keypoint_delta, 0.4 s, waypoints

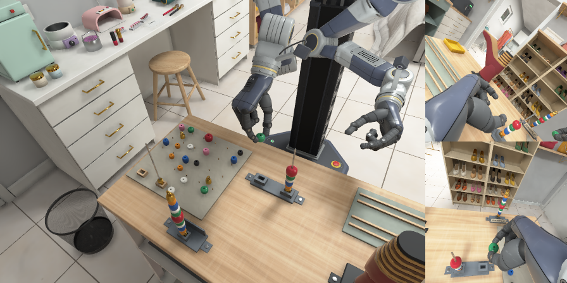R 71 455 464, 20 93 -31, -84 0 -54, 8, tips 15 31 124, 16 63 125, 7 45 64, -10 42 58, -22 41 52. L 302 480 456, -93 18 -32, -32 0 95, 21, tips 15 -21 125, 15 -72 125, 6 -44 74, -10 -40 66, -22 -39 60. Base. Camera 652, -7 71 70, 100 9 0

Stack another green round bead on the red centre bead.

R567482470491500496504500504t501507498i501493498m500500500r500500500l500500500 L500500500499500504502500496t500500500i500500500m500500499l500500500 B500500500
